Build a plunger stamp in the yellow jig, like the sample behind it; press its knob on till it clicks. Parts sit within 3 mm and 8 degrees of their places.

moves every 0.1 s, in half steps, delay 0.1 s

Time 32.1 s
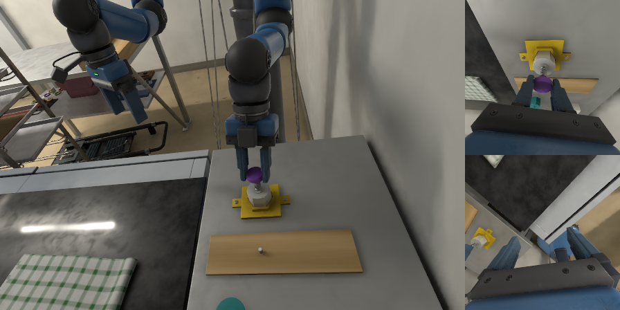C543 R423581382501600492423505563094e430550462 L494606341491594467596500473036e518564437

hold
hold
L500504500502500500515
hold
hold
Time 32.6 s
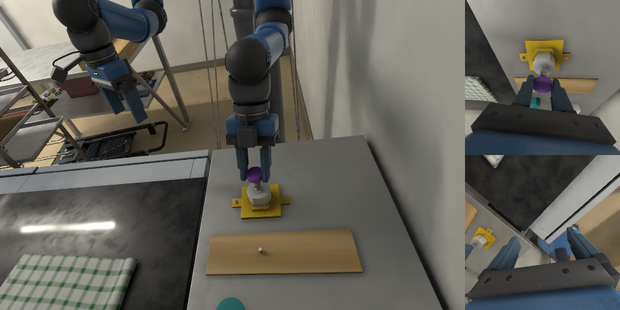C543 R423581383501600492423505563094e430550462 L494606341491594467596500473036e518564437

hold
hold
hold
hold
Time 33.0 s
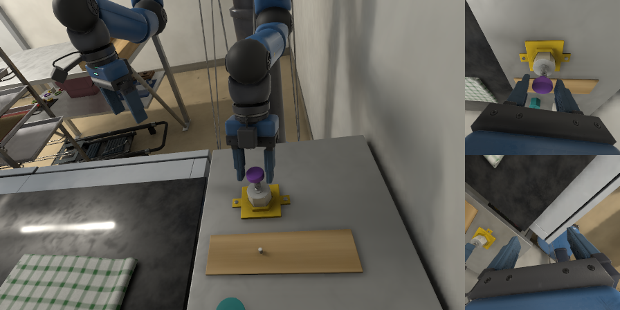C543 R423581383501600492423505563094e430550462 L494606342491594467596500473051e518564437

L500500502
hold
hold
hold
L502486504500500500519
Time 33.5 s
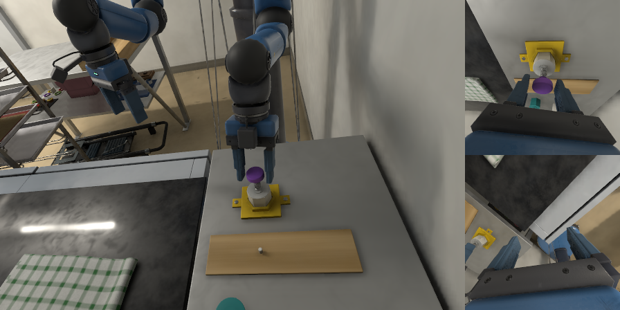C543 R423581383501600492423505563094e430550462 L494606342491594467596500473051e518564437

L503470510
L505452518
L507438522
L507436522
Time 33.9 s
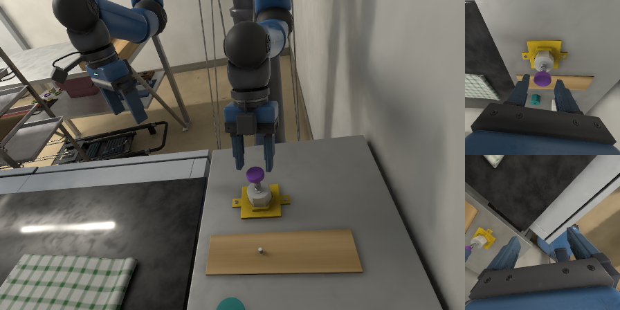C543 R423581382501600492423505563094e430550462 L494598344491594467596500473055e518564438

L507440520
L505454516
L503470510
L502486506
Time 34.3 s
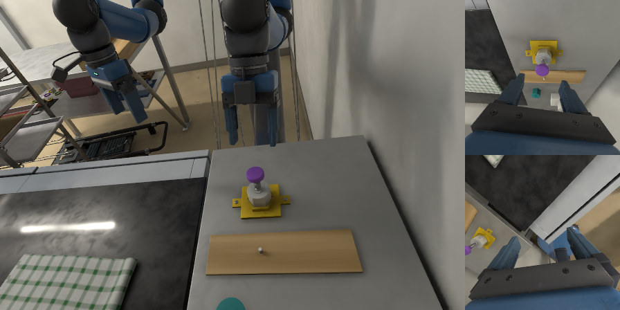C543 R423581383501600492423505563094e430550462 L496586349491594467596500473070e518564439

L500496502
hold
hold
hold
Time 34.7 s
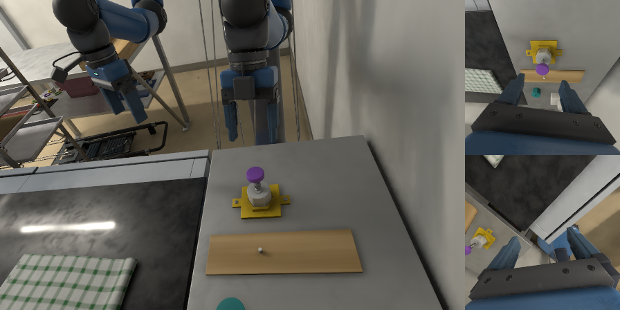C543 R423581383501600492423505563094e430550462 L496585349491594467596500473070e518564438

hold
hold
hold
hold
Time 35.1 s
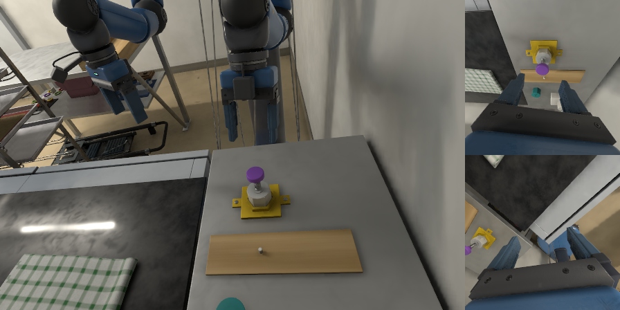C543 R423581383501600492423505563094e430550462 L496585349491594467596500473070e518564438

hold
hold
hold
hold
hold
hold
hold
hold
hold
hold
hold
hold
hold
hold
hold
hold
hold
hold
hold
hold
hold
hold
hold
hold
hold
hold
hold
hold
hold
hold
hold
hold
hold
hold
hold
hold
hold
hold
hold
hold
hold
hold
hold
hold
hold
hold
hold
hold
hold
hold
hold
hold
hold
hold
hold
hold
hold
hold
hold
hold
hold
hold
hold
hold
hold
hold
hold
L500498500
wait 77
done
